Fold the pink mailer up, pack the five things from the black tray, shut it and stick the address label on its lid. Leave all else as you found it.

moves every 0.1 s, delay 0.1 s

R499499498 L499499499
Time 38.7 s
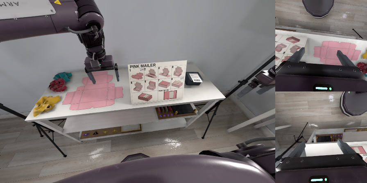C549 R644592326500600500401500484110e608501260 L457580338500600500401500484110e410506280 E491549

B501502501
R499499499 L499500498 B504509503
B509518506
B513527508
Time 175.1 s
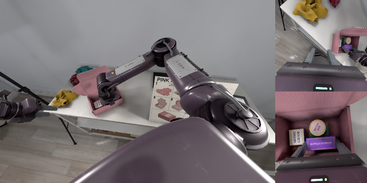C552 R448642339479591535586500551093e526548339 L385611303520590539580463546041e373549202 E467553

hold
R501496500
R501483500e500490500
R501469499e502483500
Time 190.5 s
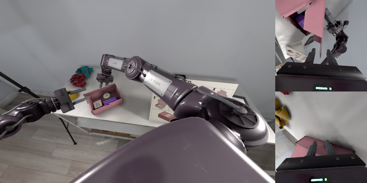C552 R429641362468583454574552543030e499559326 L428600326568532566461439569038e374555205 E467553

hold
hold
hold
hold
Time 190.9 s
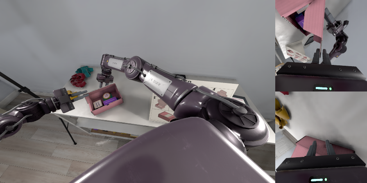C552 R429641362468583454574552543030e499559325 L428600326568532566461439569003e374555205 E467553

hold
L502500499502500501500
L502502497510500506500
L503504496520500511500e501505495
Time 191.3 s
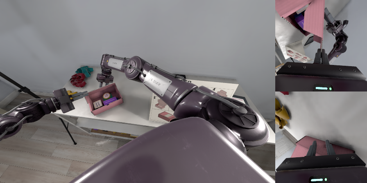C552 R429641362468583454574553543030e499559325 L428600326567530568464433565002e374556204 E467553

L504507495529500516500e501508492
L504509495537500520500e502514496
L503511496541499522500
L502511498542499523500
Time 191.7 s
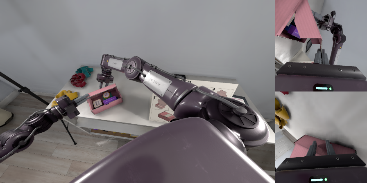C552 R429641362468583454574552543030e499559326 L429604324562514577484406530002e374559201 E467553

L501512500542499523500
L500511501540499521500
L500509502534499518500
L500506503529499516500
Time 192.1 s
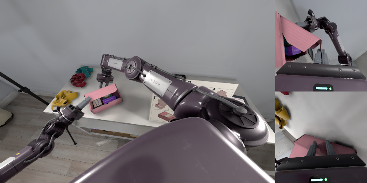C552 R429641362468583454574552543030e499559325 L429610324562487578516405471002e377570206 E467553

L500505503526500514500e511521524
L500504503523500513500
L501502502514499508500
hold
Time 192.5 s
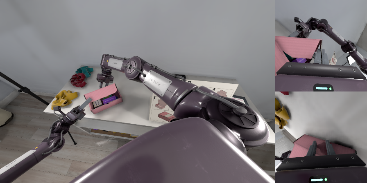C552 R429641362468583454574552543030e499559325 L428612325566473570533427441002e381579215 E467553

L501499499501500500500
L501498499499500499500
L502496498491500495500
L503493497481500489500
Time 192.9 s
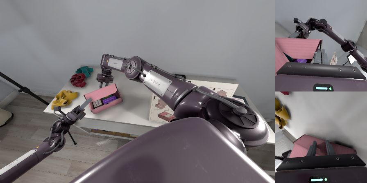C552 R429641362468583454574553543030e499559325 L428612325565473571533425442002e382580216 E467553

L503490495473500485500
L504489495469500483500
L503489496470500483500
L502491498474501485500e494480489
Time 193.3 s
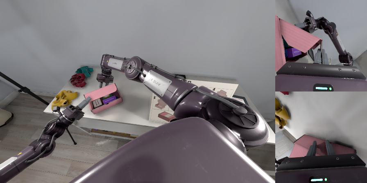C552 R429641362468583454574553543030e499559325 L429608324560491579512403479002e377571207 E467553

L501494499484501491500
hold
L502499499
hold
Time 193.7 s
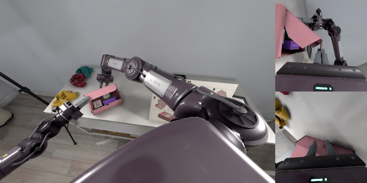C552 R429641362468583454574553543030e499560325 L429607324560500580501400499002e376565203 E467553

L502499499501500500540
R503499497 L502499499501500500540
R504499495 L501499499500500500540
R504499495 L501499499500500500540
R504499495 L499499496500500500540
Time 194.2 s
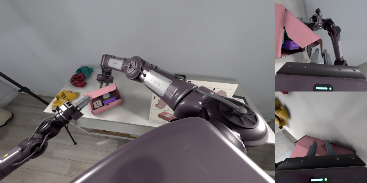C552 R429641361468583454574553543030e500558326 L429607323560499580501400499030e376565203 E467553

R504500495500501500500 L490499486499500500533
R503500495 L482498477498500501500
R503499496 L480493480500507509500
L483488491503515519500
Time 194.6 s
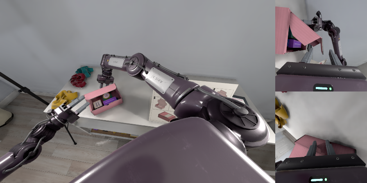C552 R429642360467583454574552542030e501557327 L425607318560501580501400501062e375563197 E467553

L485485503505521526500
L489484509506524530500
L492485511506524531500
L495486511506524531500e501458544
